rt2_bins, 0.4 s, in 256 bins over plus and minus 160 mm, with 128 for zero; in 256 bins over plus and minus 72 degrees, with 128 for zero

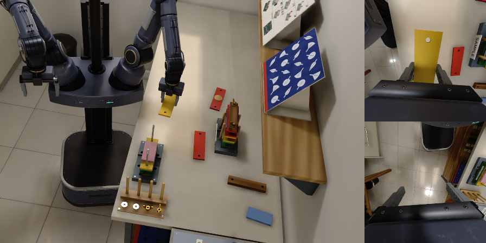R 391 -213 382, 0 0 -100, 0 100 0, 110. L 265 338 199, 0 0 -100, 37 93 0, 55. Base. Camera 1623 23 1535, -66 19 -72, 15 98 13

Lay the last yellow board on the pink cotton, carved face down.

0 128 128 128 128 128 128 0 193 95 146 128 128 132 162 128 128 128
